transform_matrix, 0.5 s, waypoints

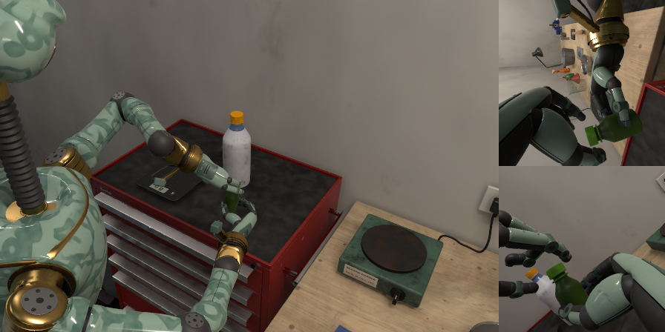R 430 179 173, -26 97 0, 97 26 -2, 25, tips 17 19 104, 12 58 105, 3 56 104. L 427 180 222, 52 43 -73, -66 75 -3, 29, tips 12 -11 104, 13 -68 106, 5 -37 62. Camera 287 -627 867, 18 79 -58, 98 -21 2
right matrix: 0.019 0.966 -0.258 0.430 0.001 0.258 0.966 0.179 1.000 -0.018 0.004 0.173; gripper: 0.025; thumb: 0.017 0.019 0.104; index: 0.012 0.058 0.105; middle: 0.003 0.056 0.104
left matrix: -0.541 -0.658 0.523 0.427 -0.498 0.753 0.431 0.180 -0.678 -0.027 -0.735 0.222; gripper: 0.029; thumb: 0.012 -0.011 0.104; index: 0.013 -0.068 0.106; middle: 0.005 -0.037 0.062

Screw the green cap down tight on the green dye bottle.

right matrix: -0.036 0.965 -0.260 0.431 -0.020 0.259 0.966 0.180 0.999 0.040 0.010 0.174; gripper: 0.010; thumb: 0.017 0.053 0.089; index: 0.017 0.034 0.096; middle: 0.005 0.046 0.101
left matrix: -0.543 -0.657 0.524 0.426 -0.496 0.754 0.431 0.180 -0.678 -0.026 -0.735 0.222; thumb: 0.013 -0.011 0.105
